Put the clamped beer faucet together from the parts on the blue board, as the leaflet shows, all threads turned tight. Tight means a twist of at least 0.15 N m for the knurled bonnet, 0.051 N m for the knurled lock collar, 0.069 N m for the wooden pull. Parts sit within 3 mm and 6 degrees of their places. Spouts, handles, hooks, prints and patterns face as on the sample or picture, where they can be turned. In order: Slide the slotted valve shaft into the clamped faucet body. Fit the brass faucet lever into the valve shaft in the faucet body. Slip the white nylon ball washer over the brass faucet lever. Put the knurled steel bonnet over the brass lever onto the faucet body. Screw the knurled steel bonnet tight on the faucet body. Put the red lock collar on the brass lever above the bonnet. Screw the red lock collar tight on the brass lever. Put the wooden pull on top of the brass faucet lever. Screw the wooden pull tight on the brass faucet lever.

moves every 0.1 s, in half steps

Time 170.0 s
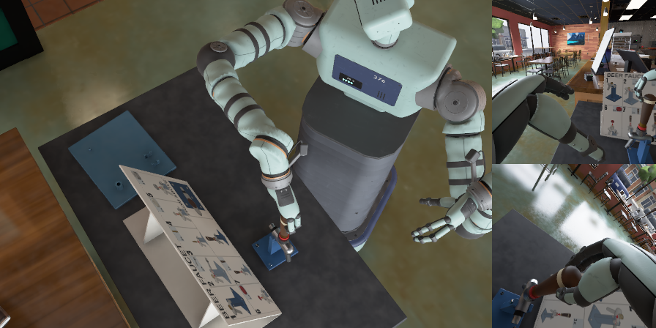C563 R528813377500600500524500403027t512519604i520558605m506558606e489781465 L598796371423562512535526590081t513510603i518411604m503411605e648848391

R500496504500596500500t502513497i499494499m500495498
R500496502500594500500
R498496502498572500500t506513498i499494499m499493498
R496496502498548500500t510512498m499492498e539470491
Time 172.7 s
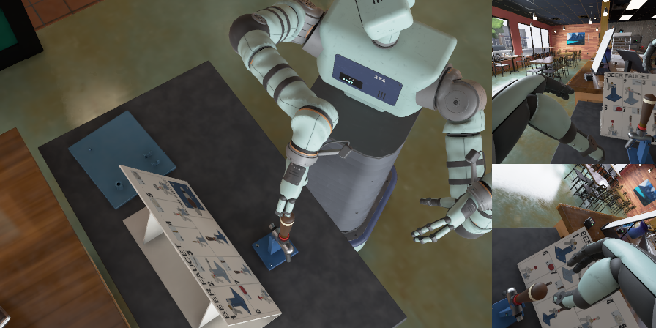C563 R529790377500600500452500412041t512512605i520566606m506566606e507759465 L598796370423562512535526590081t513510603i518411604m503411605e647848391

hold
hold
hold
hold
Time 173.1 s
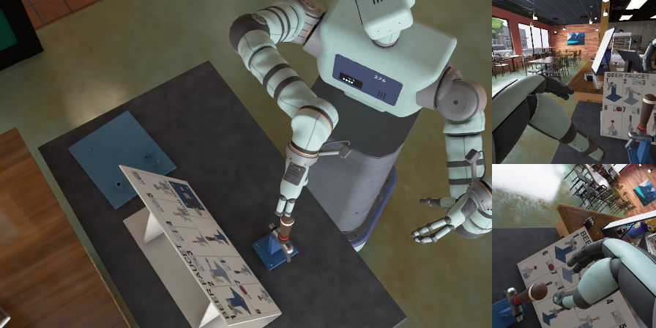C563 R529790377500600500452500412041t512512605i520566606m506566606e507759465 L598796370423562512535526590081t513510603i518411604m503411605e647848391

done
